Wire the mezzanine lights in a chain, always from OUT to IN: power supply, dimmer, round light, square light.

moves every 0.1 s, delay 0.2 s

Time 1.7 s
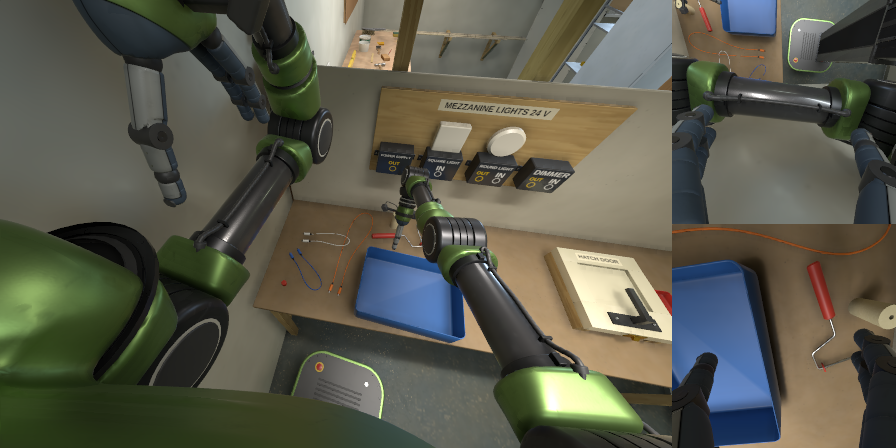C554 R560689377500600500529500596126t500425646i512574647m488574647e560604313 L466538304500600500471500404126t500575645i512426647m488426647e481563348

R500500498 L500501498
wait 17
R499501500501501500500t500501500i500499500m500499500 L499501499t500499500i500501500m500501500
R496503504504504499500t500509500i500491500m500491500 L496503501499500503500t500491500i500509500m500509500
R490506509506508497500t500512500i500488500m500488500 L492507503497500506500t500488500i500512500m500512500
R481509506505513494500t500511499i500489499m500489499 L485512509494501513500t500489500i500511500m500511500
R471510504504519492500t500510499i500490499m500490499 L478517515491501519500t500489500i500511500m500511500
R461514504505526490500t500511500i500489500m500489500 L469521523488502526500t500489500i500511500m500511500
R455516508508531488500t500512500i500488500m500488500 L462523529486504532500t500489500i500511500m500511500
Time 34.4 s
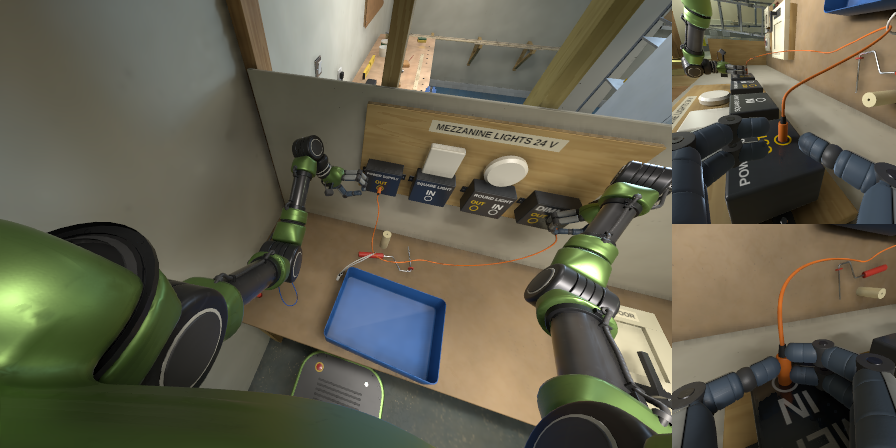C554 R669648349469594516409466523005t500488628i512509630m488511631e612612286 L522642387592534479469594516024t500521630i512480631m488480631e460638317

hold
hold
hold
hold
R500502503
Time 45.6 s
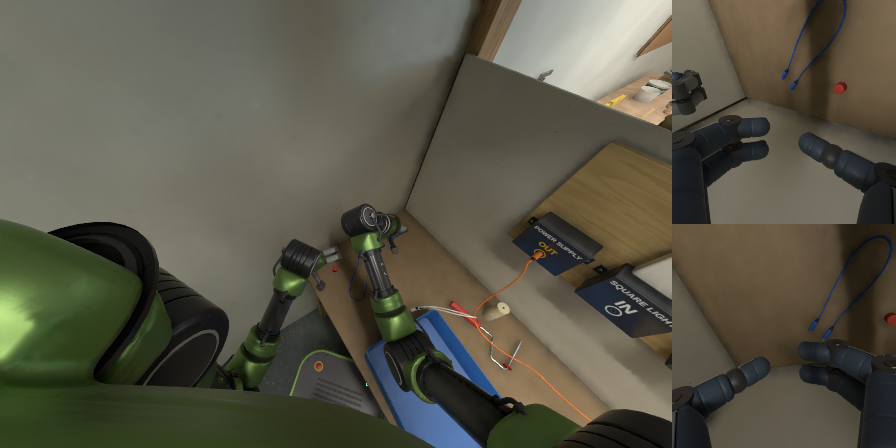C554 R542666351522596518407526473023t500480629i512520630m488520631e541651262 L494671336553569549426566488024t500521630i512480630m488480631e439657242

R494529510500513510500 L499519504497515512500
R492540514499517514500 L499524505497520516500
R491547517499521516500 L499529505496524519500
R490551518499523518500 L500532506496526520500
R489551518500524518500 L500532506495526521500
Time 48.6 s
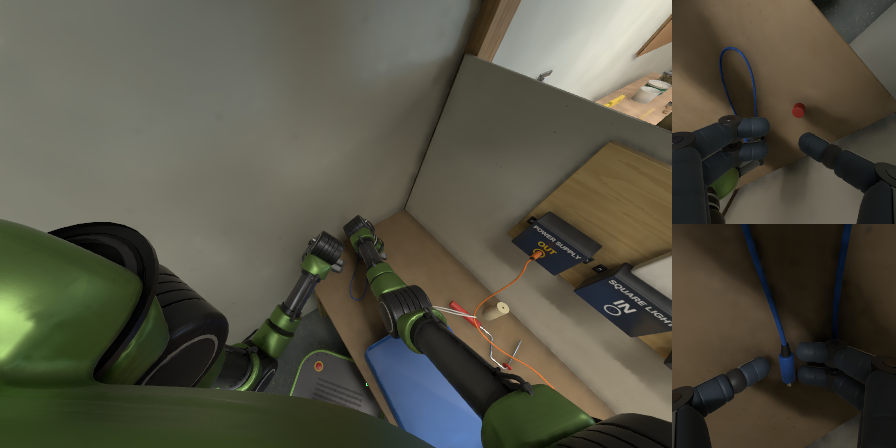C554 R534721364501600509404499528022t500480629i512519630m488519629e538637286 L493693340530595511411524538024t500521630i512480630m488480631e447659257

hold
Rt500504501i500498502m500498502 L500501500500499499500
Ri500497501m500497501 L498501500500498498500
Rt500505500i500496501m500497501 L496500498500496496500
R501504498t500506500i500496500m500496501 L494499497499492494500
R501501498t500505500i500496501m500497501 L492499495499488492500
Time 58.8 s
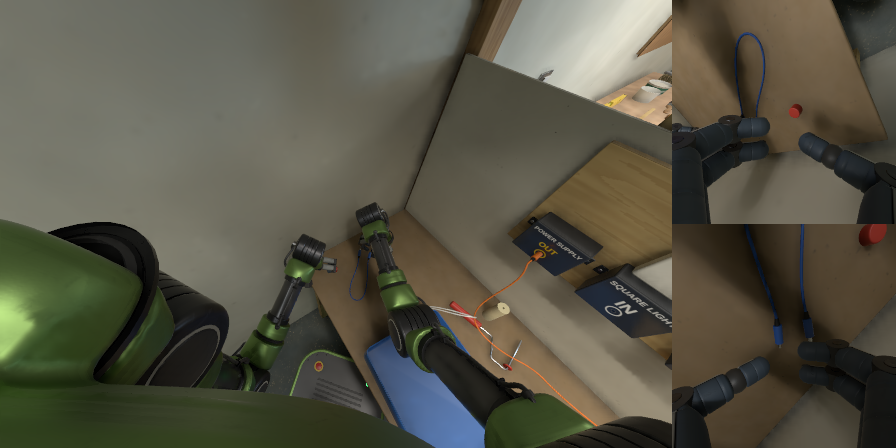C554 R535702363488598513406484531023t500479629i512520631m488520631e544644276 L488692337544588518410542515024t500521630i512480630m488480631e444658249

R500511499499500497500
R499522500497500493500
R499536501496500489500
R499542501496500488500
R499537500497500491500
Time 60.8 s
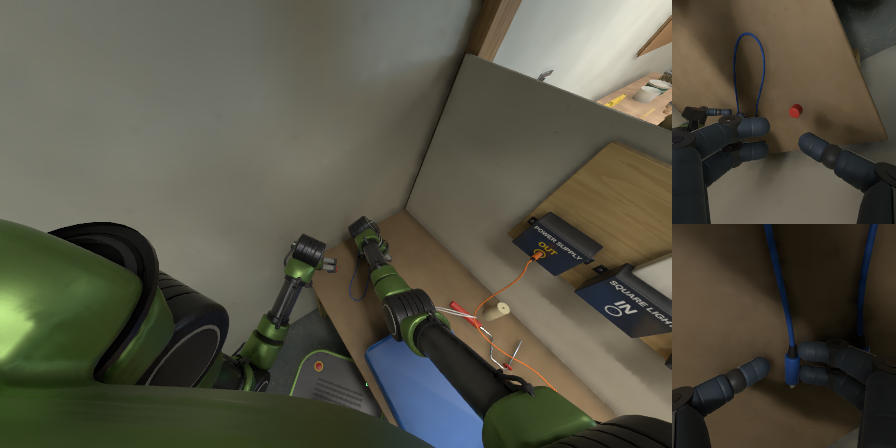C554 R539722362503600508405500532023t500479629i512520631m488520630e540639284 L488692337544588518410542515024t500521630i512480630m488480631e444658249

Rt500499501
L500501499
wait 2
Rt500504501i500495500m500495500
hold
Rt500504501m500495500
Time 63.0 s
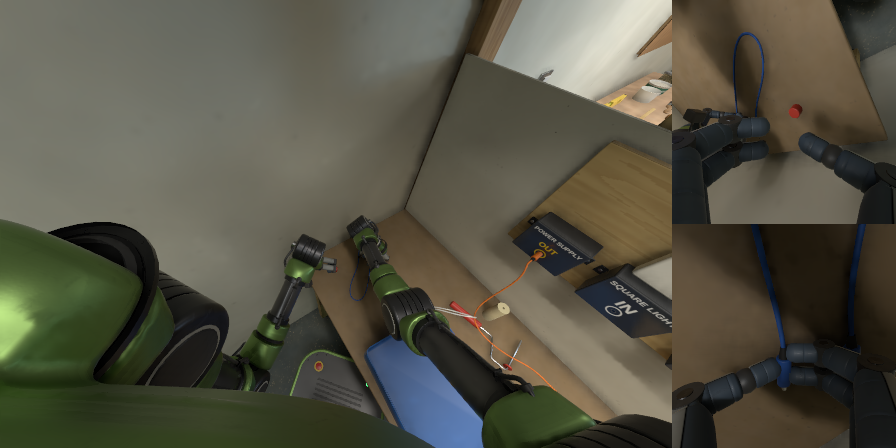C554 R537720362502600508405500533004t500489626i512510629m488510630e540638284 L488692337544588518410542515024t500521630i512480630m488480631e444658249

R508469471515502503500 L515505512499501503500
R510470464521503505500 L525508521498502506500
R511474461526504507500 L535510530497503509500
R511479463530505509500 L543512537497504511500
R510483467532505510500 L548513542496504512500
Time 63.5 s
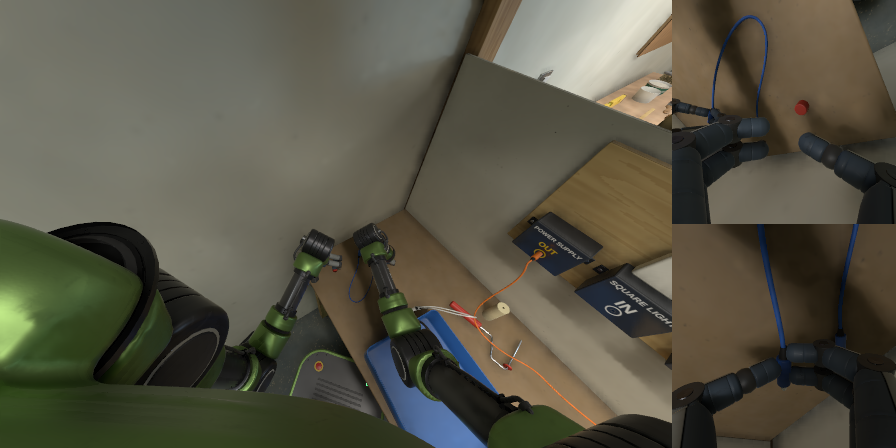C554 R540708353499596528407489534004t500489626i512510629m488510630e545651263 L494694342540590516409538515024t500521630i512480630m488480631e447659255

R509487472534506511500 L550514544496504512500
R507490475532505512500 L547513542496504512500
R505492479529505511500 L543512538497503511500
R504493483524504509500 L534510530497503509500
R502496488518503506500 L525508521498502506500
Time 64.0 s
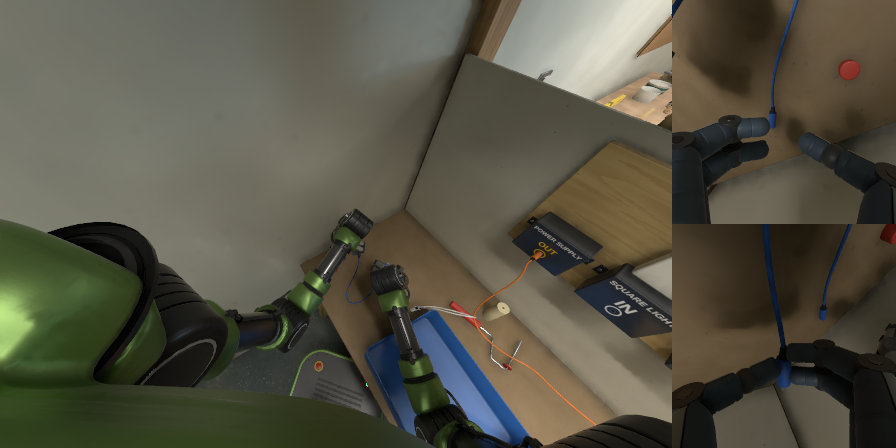C554 R544701341489572569413459529004t500489626i512510629m488510630e555659227 L514700361524597508404522519024t500521630i512480630m488480631e464655282

R501498492511501503500 L514505513
hold
R500500498502500501500
L500501499500500500500
hold
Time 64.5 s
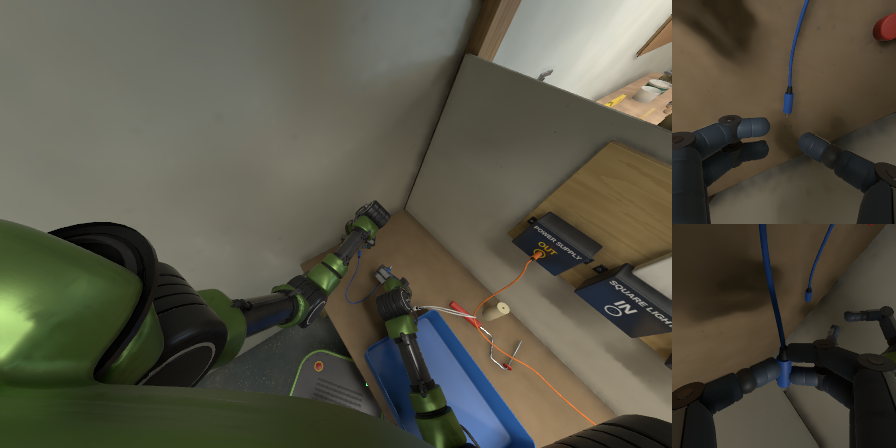C554 R545699337487555582417448522004t500489626i512510629m488510630e558657212 L522702368517598505404516521024t500521630i512480630m488480631e476648294

hold
L500507498501500503500
L501516497501500505500
L503528494502500509500
L504537493503500511500
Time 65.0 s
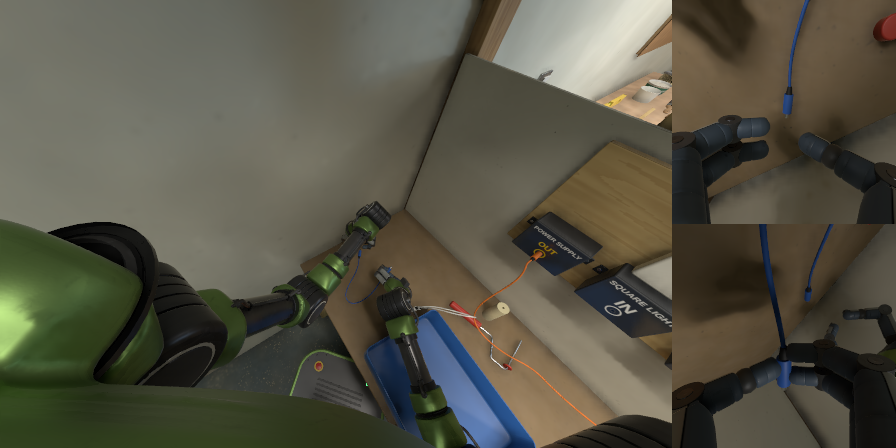C554 R545699337487555583418447522004t500489626i512510629m488510630e559657211 L522703368516599505403514521024t500521630i512480630m488480631e476648294

L504539493503500510500
L502535495502500507500
L501527497
L500520498
L499513499
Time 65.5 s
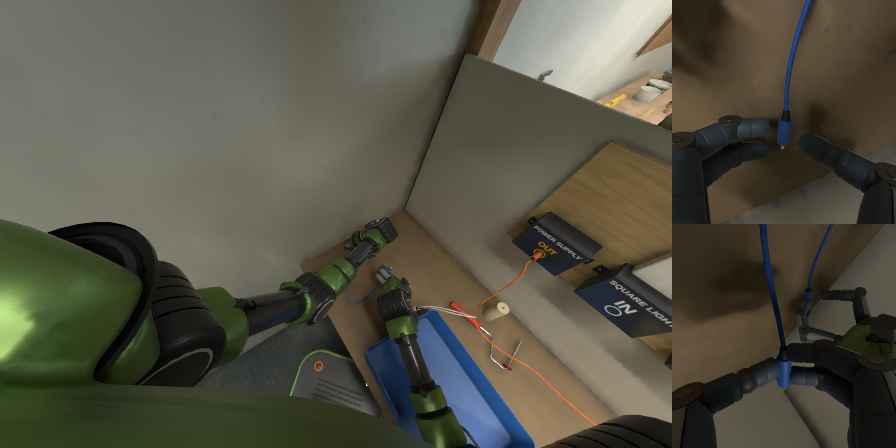C554 R545699337487555583418447522004t500489626i512510629m488510630e558657211 L523718366502600508402501521024t500521630i512480630m488480631e481645295

L499508499
hold
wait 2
Lt500496501i500505500m500505500
hold
Lt500496501m500505500
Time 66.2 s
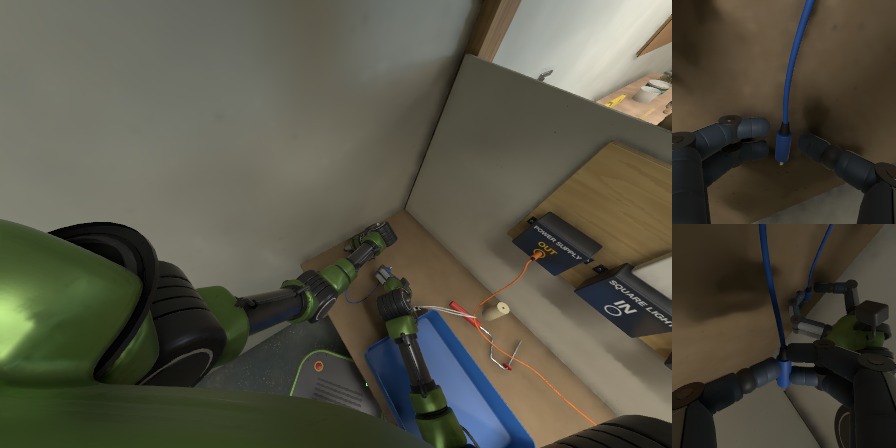C554 R545699337487555583418447522004t500489626i512510629m488510630e559657212 L523722366502600508402500521024t500521629i512480630m488480631e483644297

Lt500496501i500505500m500505500
Lt500496501i500505500m500505500
Lt500496501i500505500m500505500
Lt500496501i500505500m500505500
Lt500501500i500500501m500501499
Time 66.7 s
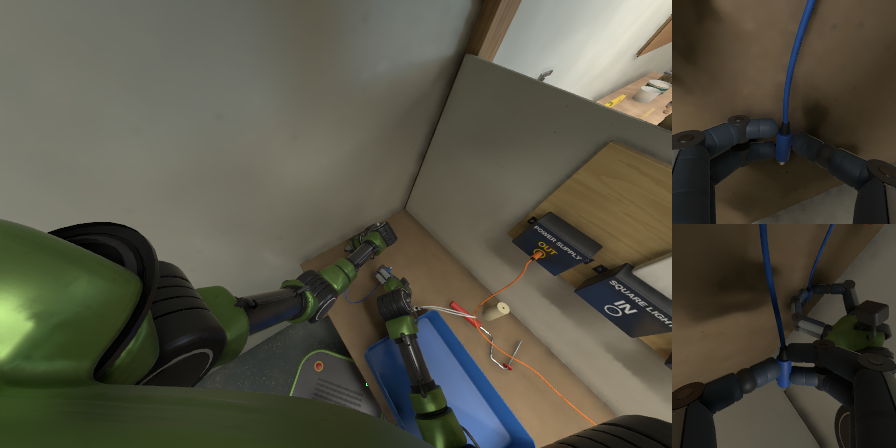C554 R545699337487555583418447522004t500489626i512510629m488510630e559657212 L523722366502600508402500521010t500515629i512487630m488487631e483644297

Lt500494496i500504497m500505496
Lt500487491i500509494m500510493
L500503499t500483488i500513492m500514492
hold
L500500499
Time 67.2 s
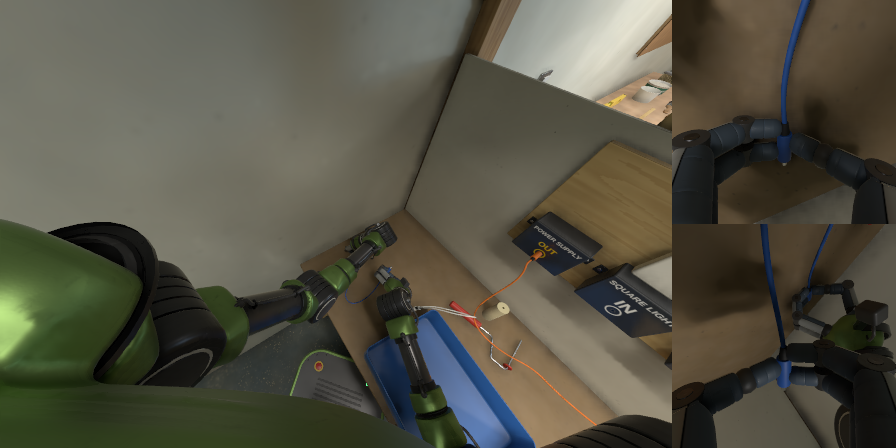C554 R545699337487555583418447522004t500489626i512510629m488510630e558657211 L523722366502600508402500521005t500512627i512490629m488489630e483645296

L500497499t500486491
R500498500500500499500 L500490499
R500492499500500498500 L500480499
R500482499500499496500 L501468497500500499500
R501470500499498494500 L502457494500500498500
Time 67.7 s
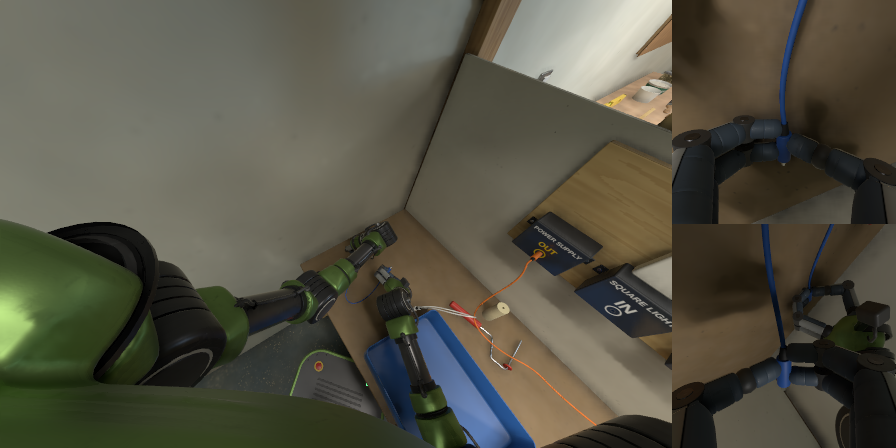C554 R545698337487555583418448522004t500489626i512510629m488510630e558657211 L523721366502600508402500521004t500511626i512490629m488490630e483645296

R502458501499497492500 L505447494501500496500
R502446501499497490500 L508439496502502494500
R502439501499497489500 L512434500505504492500
R502436501499496488500 L517431507508507491500
R503436500498496487500 L520429512511508490500
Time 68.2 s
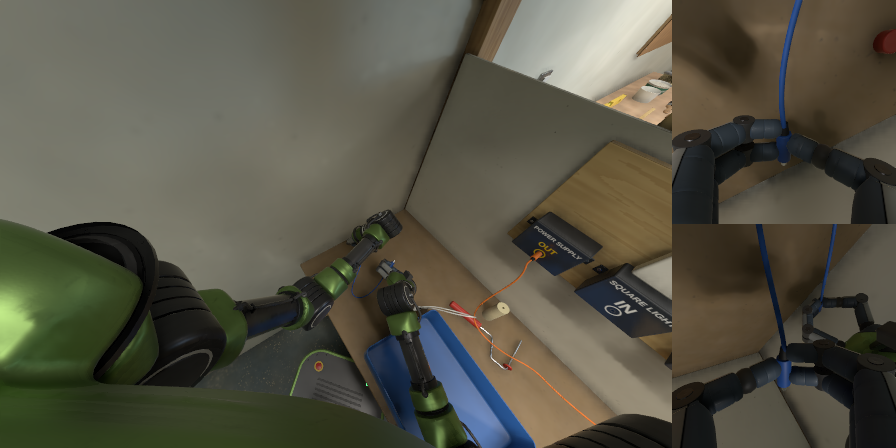C554 R546684338490557582412456520004t500489626i512510629m488510630e558658213 L525702364506599510402504522004t500511626i512490629m488490630e480647292

R504437498498496485500 L520427515512509490500
R506438493498497482500 L518424515513508491500
R508441487497497478500 L516422515514508492500
R511443481495498475500 L518425512513507490500
R514445475494500472500 L522431507510507487500
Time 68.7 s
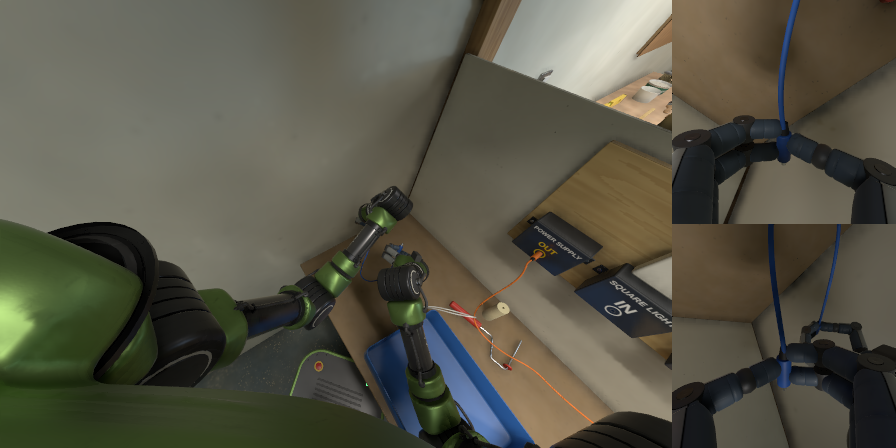C554 R547656337497561579404476515004t500489626i512510629m488510630e556659223 L534670370522595523407514534004t500511626i512490629m488490630e482646293

R516446471492503471500 L531444498505506480500
R517447469490506472500 L542459486498505471500
R517448468488508475500 L549475472489504464500
R517448468486511478500 L550488459480503461500
R517448468484513482500 L544500449473503464500
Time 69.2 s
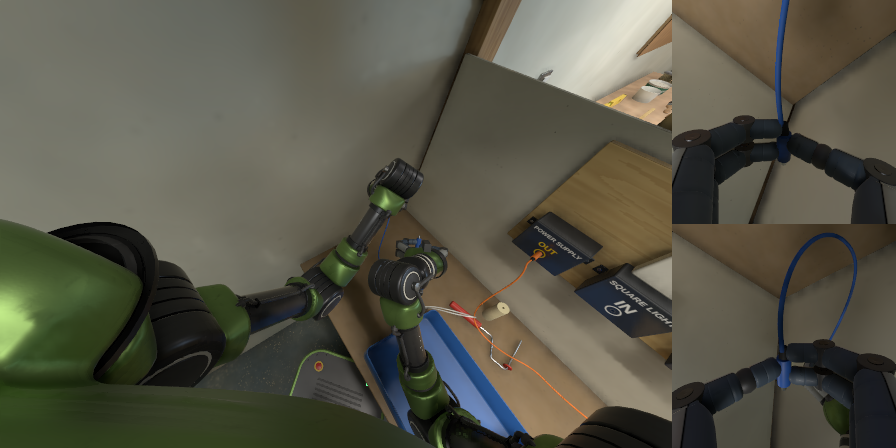C554 R554632327523564573403517516004t500489626i512510629m488510630e551659233 L546642372547583531416531545004t500511626i512490629m488490630e486642298

R518447469483515486500 L535509443469504470500
R520451472483516491500 L528516445470505477500
R523458477483516494500 L523518451475506482500
R529471487484515497500 L520516463482506485500
R536486497487513499500 L518510477489505487500
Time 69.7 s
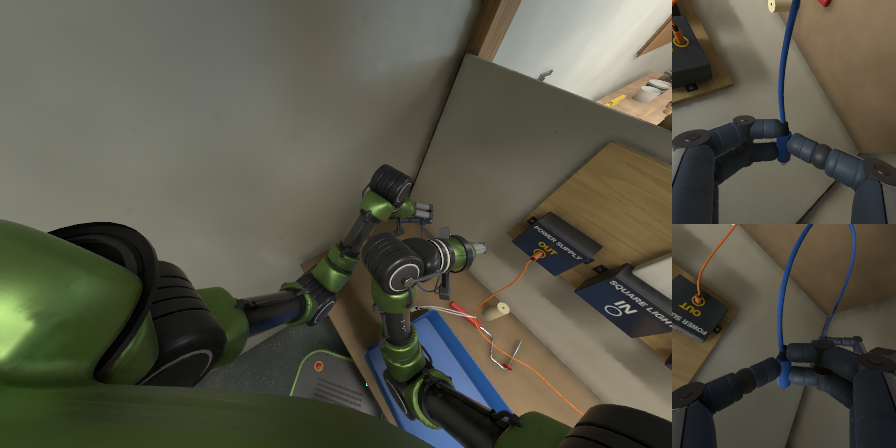C554 R563609313552569550415545525004t500489626i512510629m488510630e540654254 L566640351583556502445579527004t500511626i512490629m488490630e482646294

R542501508490510500500 L514505488494503490500
R547514518492508500500
R547521522494506500500
R543522521496505500500
R535519517497504500500
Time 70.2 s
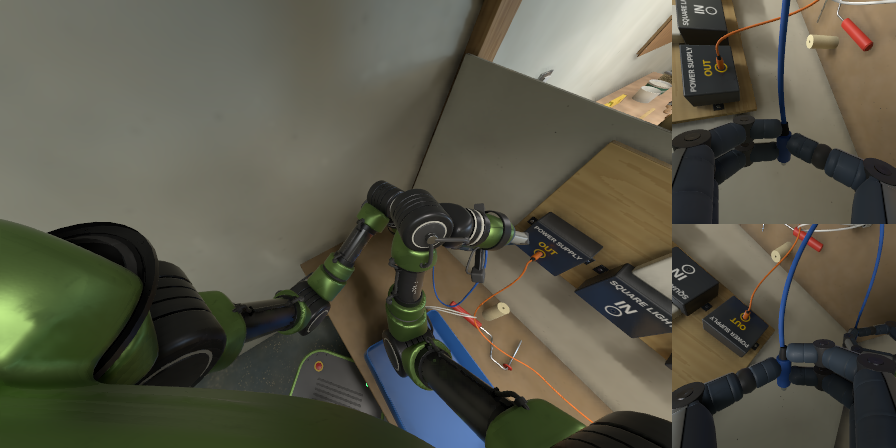C554 R577603311560576527420552531004t500489626i512510629m488510630e542649269 L573643341591540489461591516004t500511626i512490629m488490630e478649290

R525514513
R515509508499501500500
hold
hold
hold
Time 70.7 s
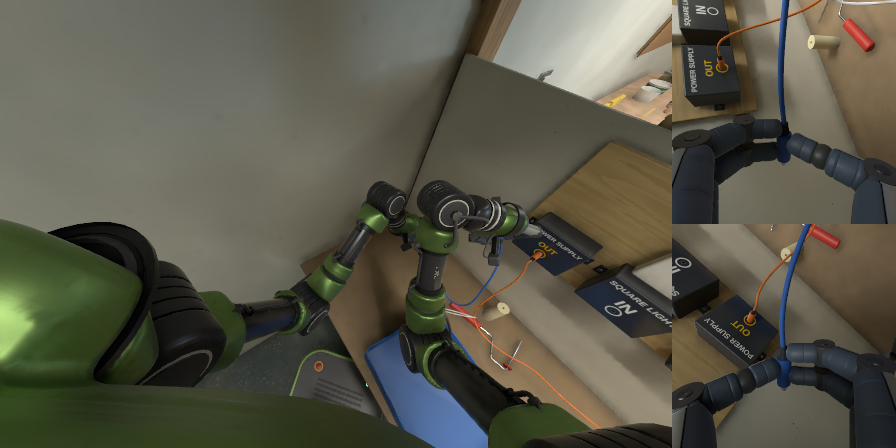C554 R594611320561577518422554533004t500489626i512510629m488510630e550649269 L573643340591540489462591515004t500511626i512490629m488490630e478649290

hold
hold
B500500498
B499500491
B498500480
B498501469
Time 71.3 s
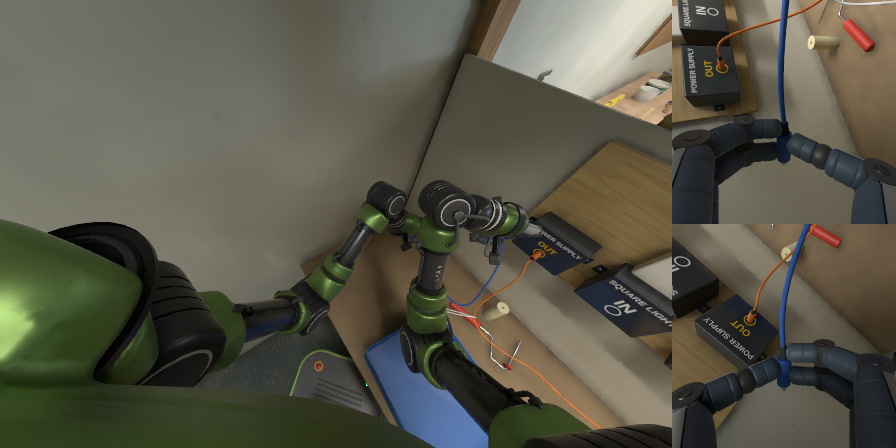C554 R594611320561577518422554532004t500489626i512510629m488510630e551649269 L573643340591540489462591515004t500511626i512490629m488490630e478649290

B497501460
B496501451
B495501443
B495502436
B495502431
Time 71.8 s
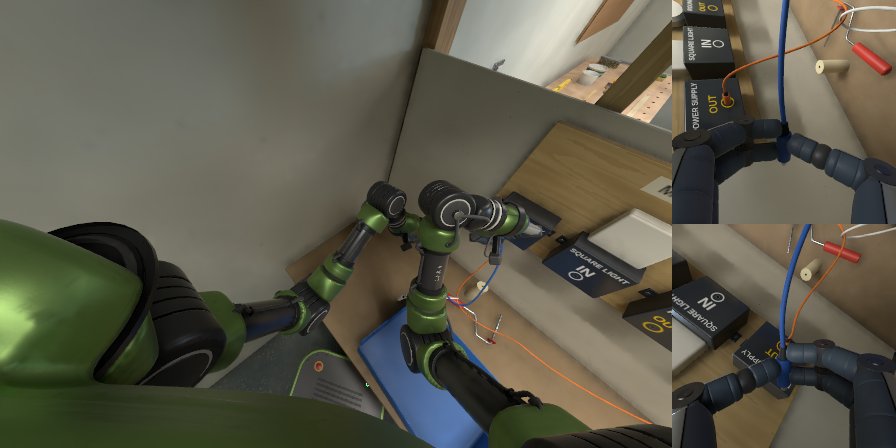C554 R594611320561577518422554532004t500489626i512510629m488510630e550649270 L573643340591540489462591515004t500511626i512490629m488490630e476649290

B495502426
B494502422
B494502420
B494502420
B494502422
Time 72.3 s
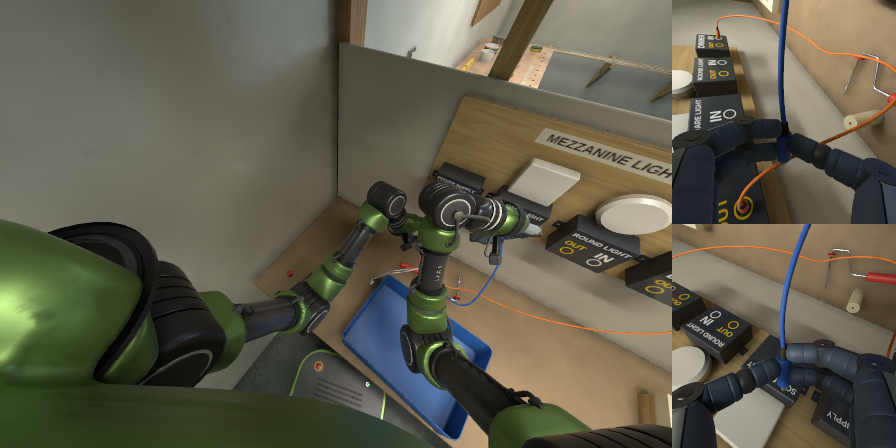C554 R594611320561577518422554532004t500489626i512510629m488510630e549649270 L573644340591540489462591515004t500511626i512490629m488490630e476649289

B494502424
B494502427
B495501432
B495501439
B496501446
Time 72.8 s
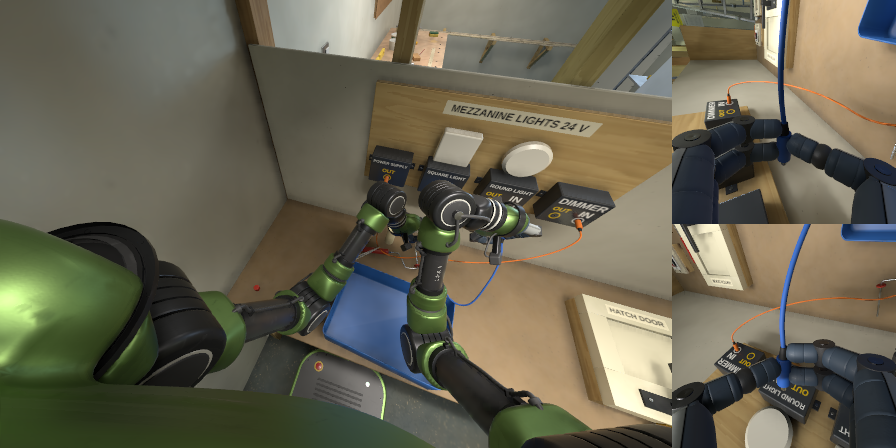C554 R594611320561577518422554532004t500489626i512510629m488510630e550649270 L573643340591540489462591515004t500511626i512490629m488490630e476649290

B496501455
B497501464
B498501474
B499500484
B500500494
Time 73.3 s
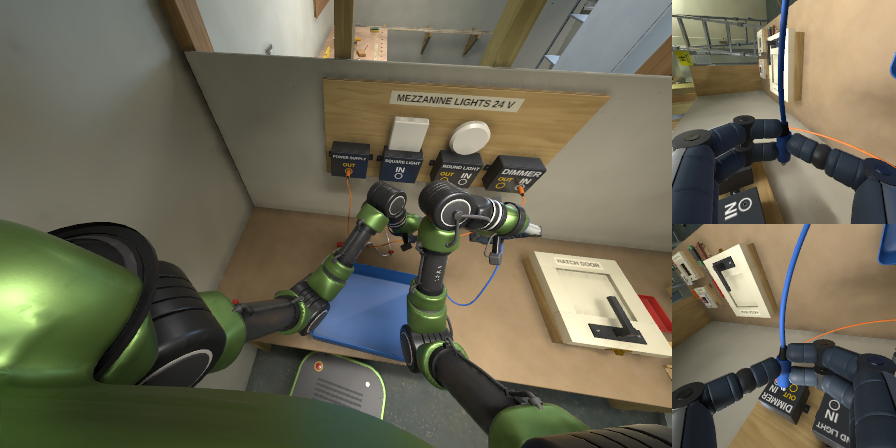C554 R594611320561577518422554532004t500489626i512510629m488510630e550649269 L573643340591540489462591515004t500511626i512490629m488490630e477649290

hold
hold
hold
hold
hold
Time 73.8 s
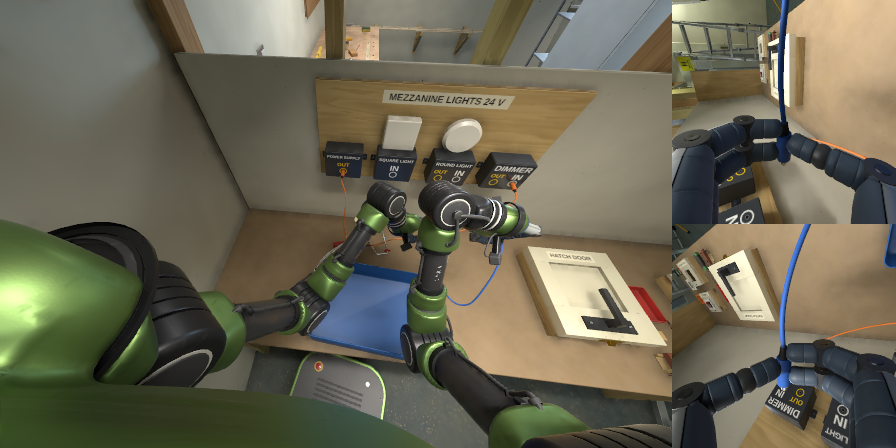C554 R594611320561577518422554532004t500489626i512510629m488510630e551649268 L573643340591540489462591515004t500511626i512490629m488490630e478649290

hold
R504500503499499502500
R510500508498498504500 L499500500
R520500516495495508500 L500499504
R529501524493493511500 L501496510
R538501533491491515500 L502493521500499499500
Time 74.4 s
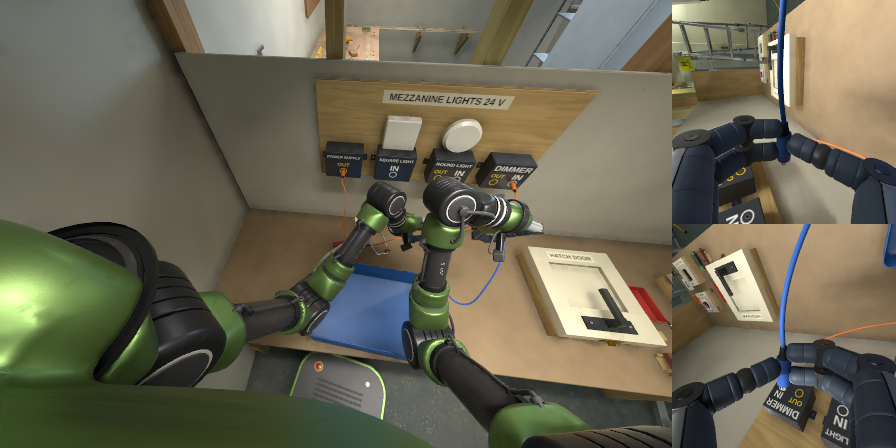C554 R596611322558579517420552530004t500489626i512510629m488510630e552649270 L573643341591540489462591515004t500511626i512490629m488490630e478649290

R544503540490490517500 L502489531500498499500
R544507545490490518500 L503485542500498498500
R539513547492491518500 L506482548500498498500
R532521548494493517500 L512483549500497498500
R526528550496494516500 L521485544500496498500
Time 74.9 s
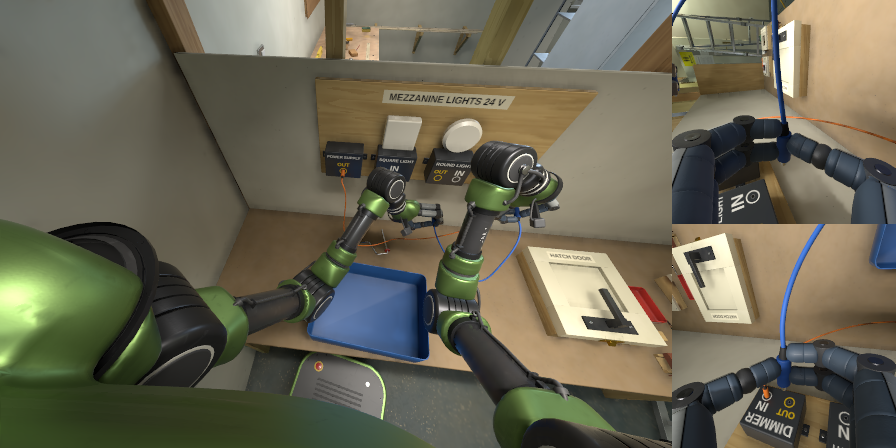C554 R613613338536593511407534513004t500489626i512510629m488510630e564639284 L574639353592538490463592515004t500511626i512490629m488490630e481645297

R521533551497496516500 L532488536500496498500
R518535551498497515500 L541491528500496498500
R516533547498498514500 L544494521500496498500
R514530541499498512500 L541497515500496498500
R509522531500498509500 L532498509
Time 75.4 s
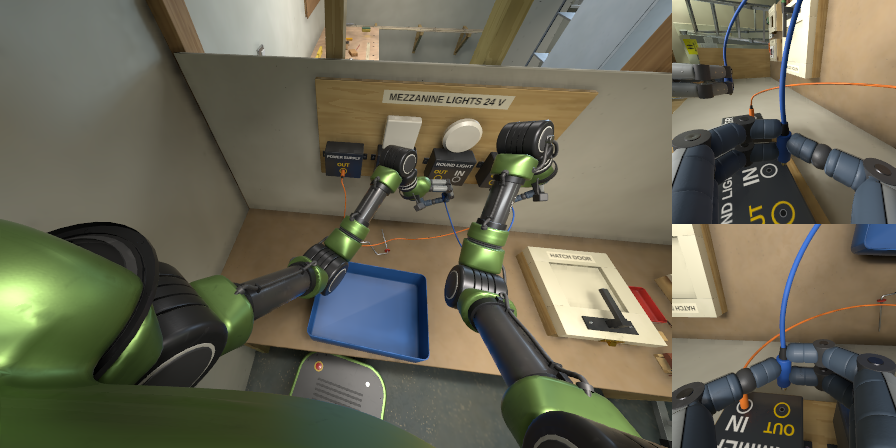C554 R622624358514599506401514504004t500489626i512510629m488510630e576628294 L585633369593536494465593513004t500511626i512490629m488490630e489633309

R505515520500499506500 L521499505
R502508510 L511499502
R500504504 L504500500
hold
hold
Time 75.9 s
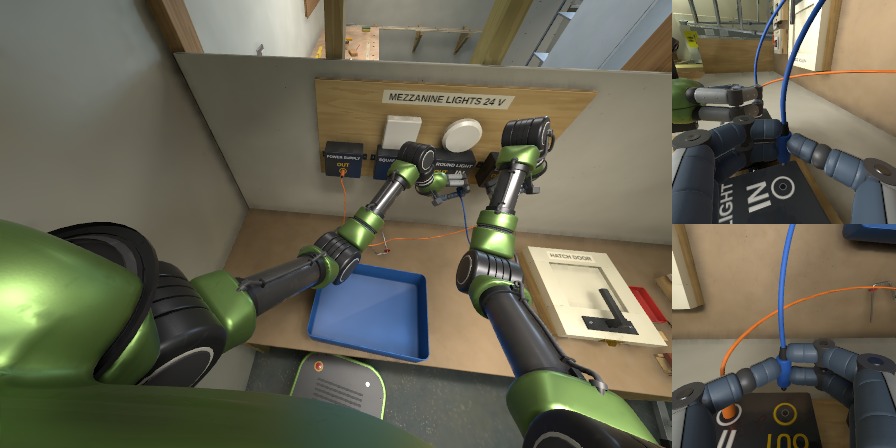C554 R626633371500600503400500502004t500489626i512510629m488510630e581620299 L598632374594534497466594511004t500511626i512490629m488490630e497625313

hold
hold
hold
L498500499
R498499500
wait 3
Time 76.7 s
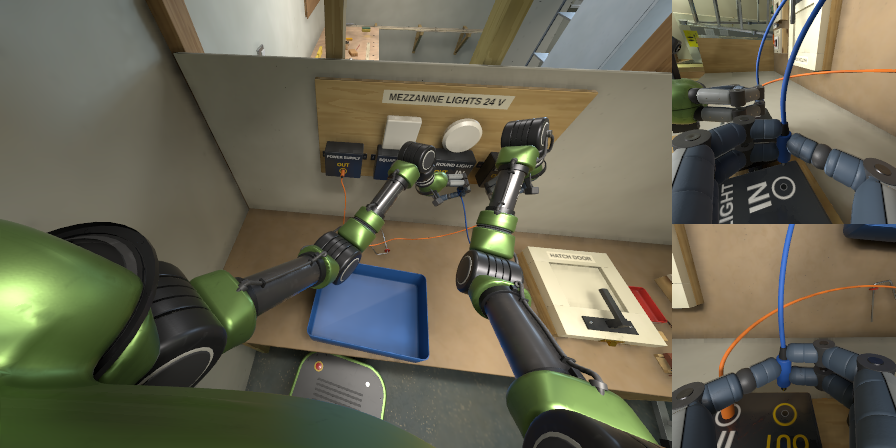C554 R626634371500600504400500502004t500489626i512510629m488510630e581620299 L598632374594534497466594511004t500511626i512490629m488490630e497625313

R500500503 L499500499
R501500508
R501501514
R501500517
R501500516501499500500
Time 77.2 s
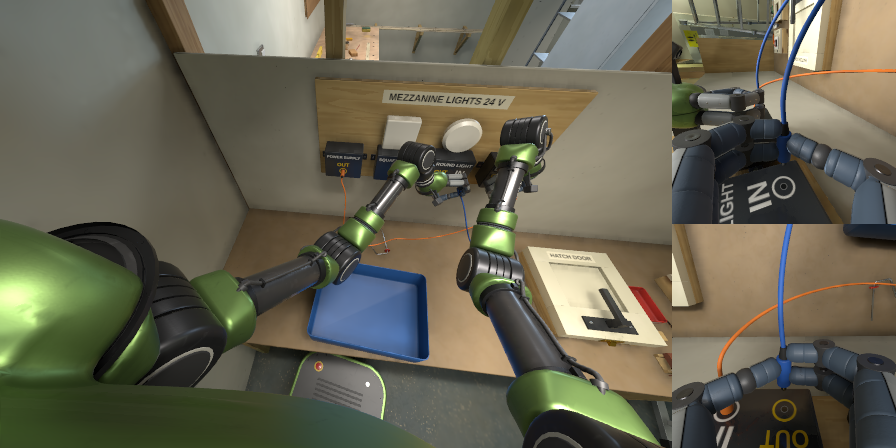C554 R626633373500600504400500502004t500489626i512510629m488510630e581619300 L598632374594534497466594511004t500511626i512490629m488490630e497625313

R501500513
R501500510
R500500508
R500500507
R500500507
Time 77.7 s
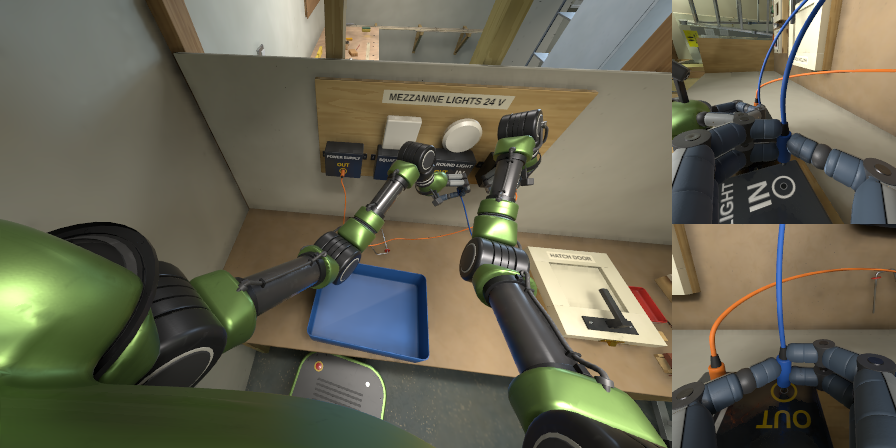C554 R627634380500600504400500502004t500489626i512510629m488510630e582613303 L598632374594534497467594511004t500511626i512490629m488490630e497625313

R500500507
R500500507
R500500506
hold
hold
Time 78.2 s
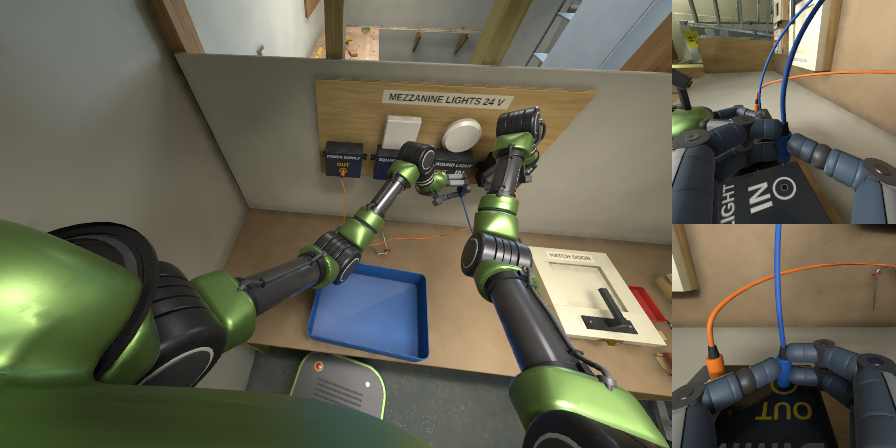C554 R627634383500600504400500502004t500489626i512510630m488510630e582611305 L598632375594534497467594511004t500511626i512490629m488490630e497625314

hold
R499500500
R499500498
hold
R499500498
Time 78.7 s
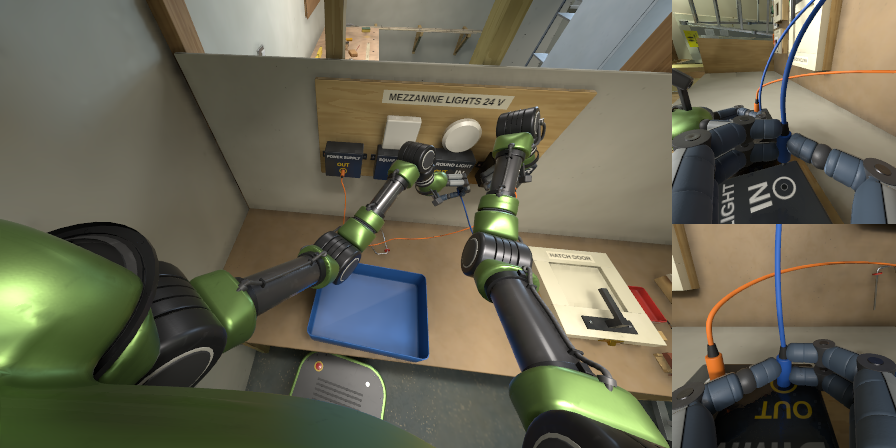C554 R627634382500600505400500502004t500489626i512510630m488510630e582610305 L598632375594534497467594511004t500511626i512490629m488490630e497625314

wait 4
R499500498
hold
hold
L499500504
Rt500508495i500493495m500492495 L500500508500499499500
Rt500498500i500502499m500502499 L501500514
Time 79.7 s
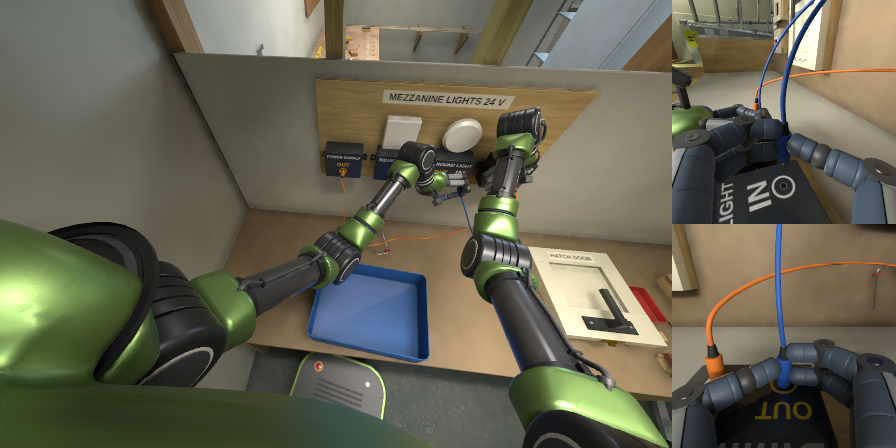C554 R627634382500600504400500502004t500489626i512510630m488510630e582611304 L598632374594534497466594511004t500511626i512490629m488490630e497625313

Rt500491503i500509501m500509501 L501500515
Rt500490503i500510501m500510501 L501500515
R499499498t500491503 L500500513
R499496498t500496501m500503500 L500501511
R499492497t500499500i500501500 L500500509
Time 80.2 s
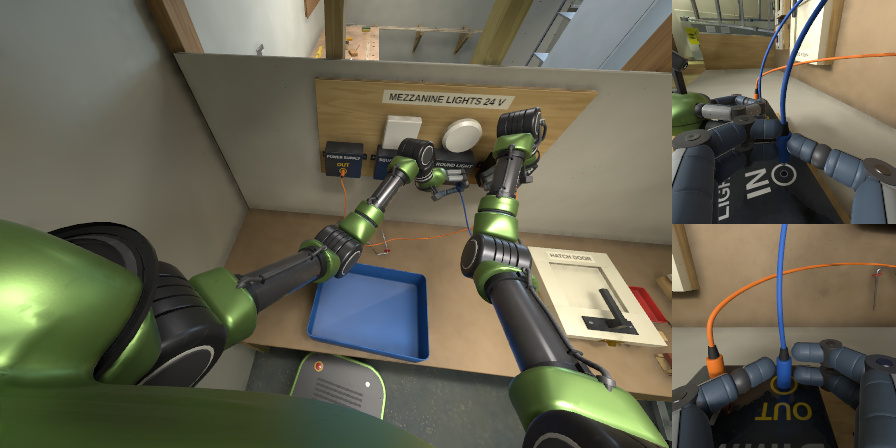C554 R627634381500600504400500502018t500482628i512517630m488517630e582611304 L599632380594533498467594511004t500511626i512490629m488490630e498621316

R499485495t500501500 L500500508
R499479490 L500500507
R498473483 L500500508
R497471476 L500500508
R496474476
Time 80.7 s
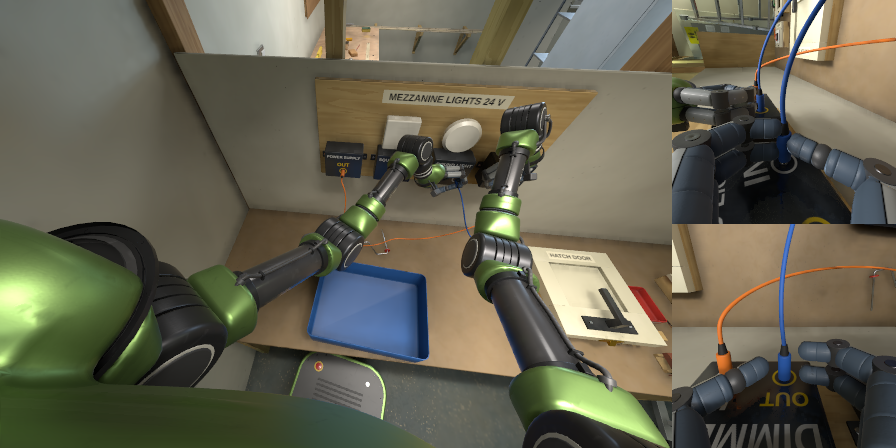C554 R627629380500600505400500502024t500479629i512520631m488520631e582611305 L599632384594533497467594511004t500511626i512490630m488490630e498618319

R496481480
R498490488 L499500506
hold
hold
hold
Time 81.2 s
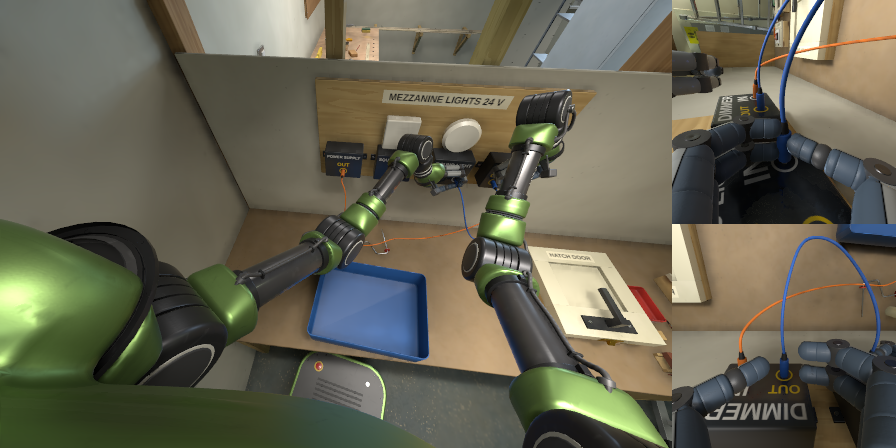C554 R626619372500600505400500502024t500479629i512520631m488520631e583613304 L599632385594533498467594511004t500511626i512490630m488490630e499617321

hold
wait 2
R499501501
R499501502
hold
hold
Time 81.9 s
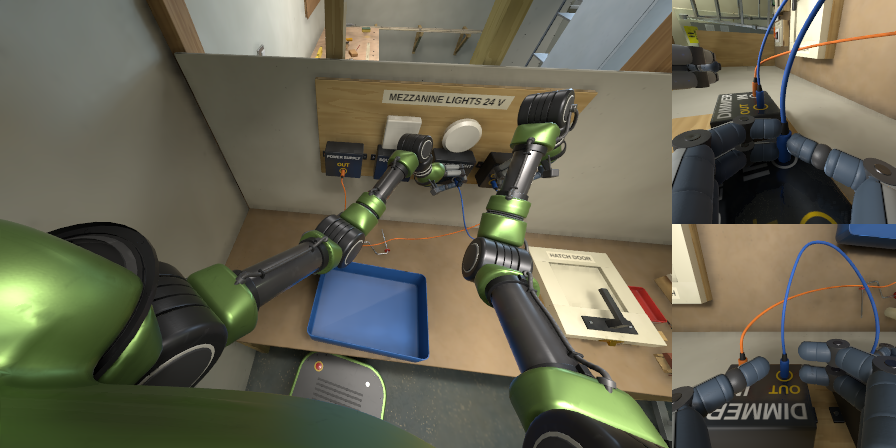C554 R626618371500600504400500502024t500479629i512520631m488520631e583613303 L599632386594533498467594511004t500511626i512490630m488490630e499617320

hold
L499500500
L499500498
hold
hold
hold
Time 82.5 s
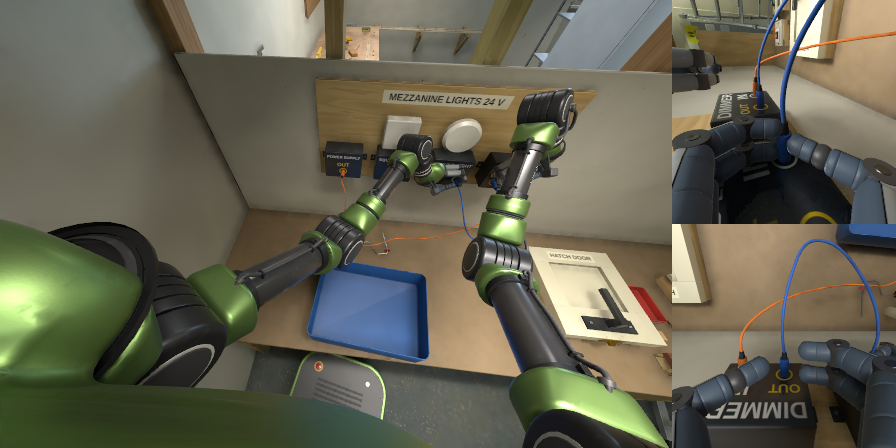C554 R626619372500600504400500502024t500479629i512520631m488520631e583613303 L599632385594533498467594511004t500511626i512490630m488490630e499617320

hold
Lt500491494i500507495m500508495
Lt500502500i500498499m500498499
Lt500509503i500491501m500491501
Lt500510503i500490501m500490501
Lt500509503
Lt500504501m500497500
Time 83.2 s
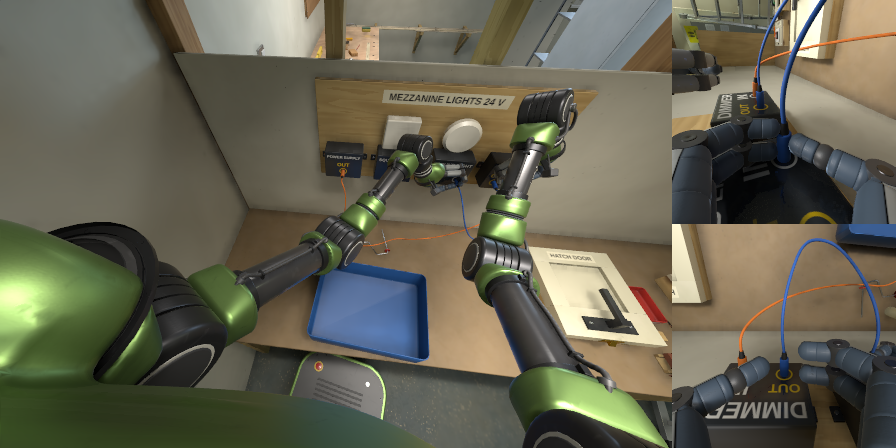C554 R626619371500600504400500502024t500479629i512520631m488520631e583613303 L599632385594533498467594511010t500514627i512487630m488487630e498617319

Lt500501500i500499500
Lt500499500
R499497496
R498494492
R497488484501501500500
R496483478503502499500 L498500498
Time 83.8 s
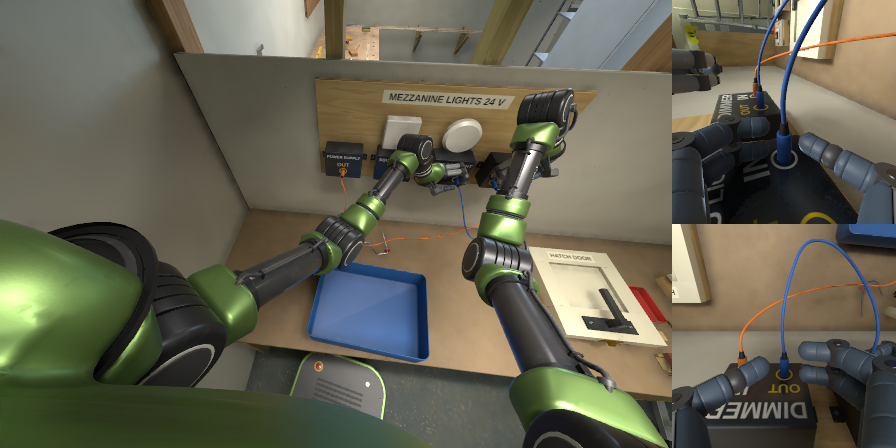C554 R626618371500600504400500501024t500479629i512520631m488520631e583613303 L599632385594533498467594511024t500521630i512480631m488480631e498617319

R497478472509503497500 L496499498
R497476467515504494500 L493498498
R494479462523507492500 L488496496
R489483458529511492500 L482494493
R482490460532515496500 L476492488
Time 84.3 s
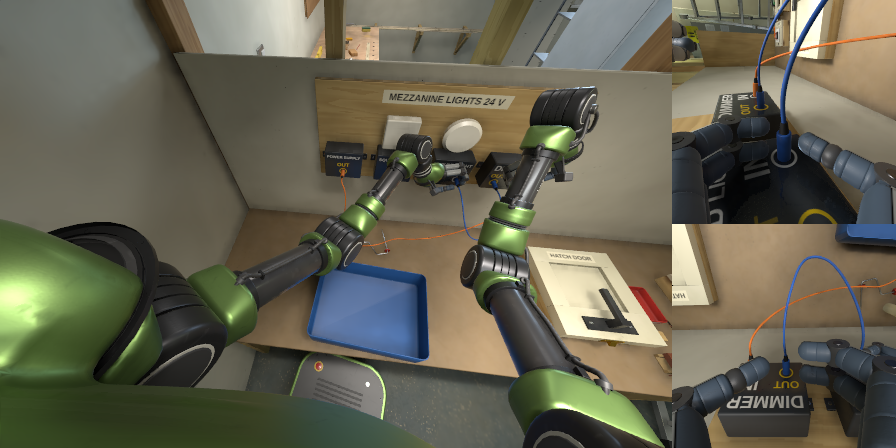C554 R625611362504599514400503505024t500479629i512520631m488520631e583618299 L598632385594533498467594511024t500521630i512480631m488480631e498618319

R477497465533517500500 L470492483500499500500
R472505475533519504500 L465491475499497500500
R470513482532519508500 L462492469497494499500
R468519487530520512500 L458493463495489498500
R467523487529520516500 L455495459492484497500
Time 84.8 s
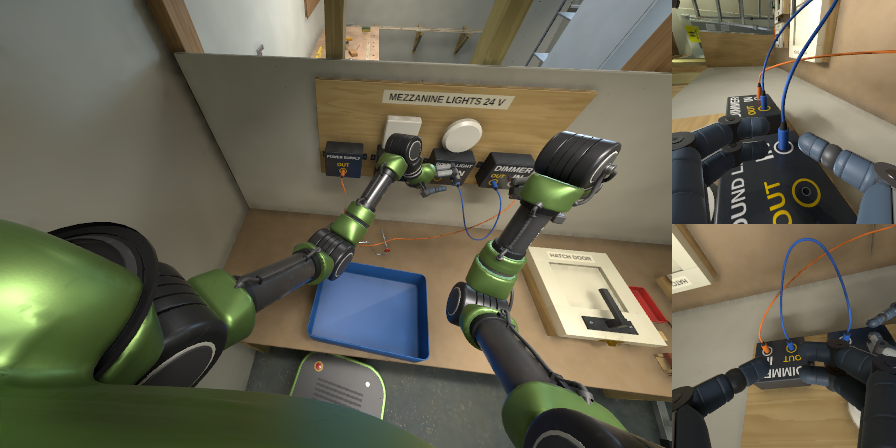C554 R620606349516584551403503525024t500479629i512520631m488520631e577637284 L589629381594533499467594511024t500521630i512480631m488480631e492627315

R468527487528520518500 L452496455491479496500
R469530486527521519500 L450497454489477496500
R473528489527521518500 L450497455488475496500
R476524492528520517500 L451497460488474495500
R479519496530519516500 L453497469487473494500
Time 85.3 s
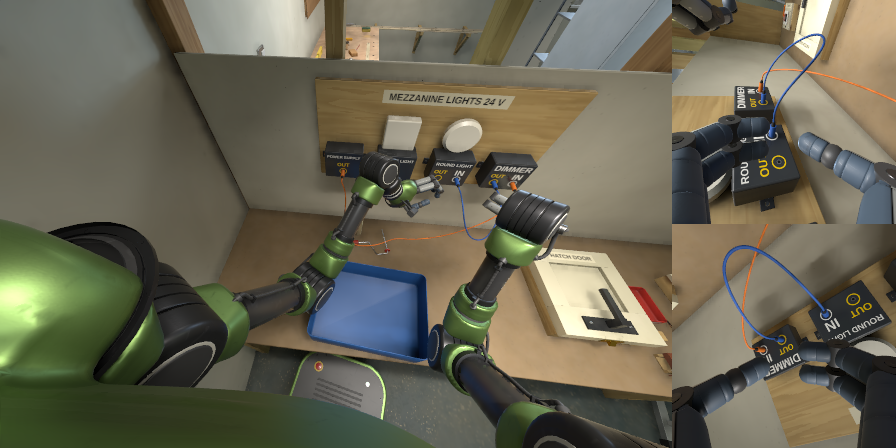C554 R605616343523556580420463548024t500479629i512520631m488520631e565651263 L568626363593531520470595492024t500521630i512480631m488480631e479645299

R481517498531518515500 L456497480486471493500
R481516499531518516500 L459497492485470492500
R481516499530518518500 L461496501485469492500
R481516499529517520500 L463496508484468491500
R481516500527517521500 L464496510484467491500
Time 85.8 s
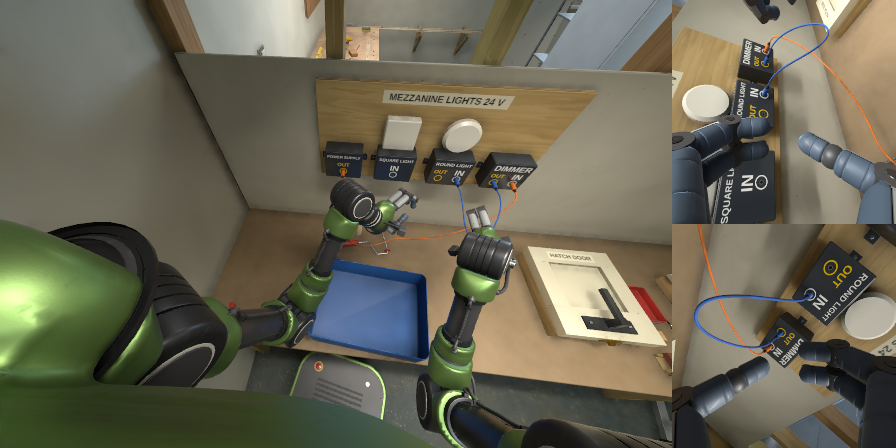C554 R596624342538525589448426543024t500479629i512520631m488520631e556658240 L548624352581530551488593464024t500521630i512480631m488480631e468654283

R481516501525518523500 L465496511484467491500
R481517502523518525500 L465496512484467491500
R481518503521518527500 L465495513485467490500
R481519504519518528500 L465497513485467489500
R480518505517519529500 L462504510484467489500
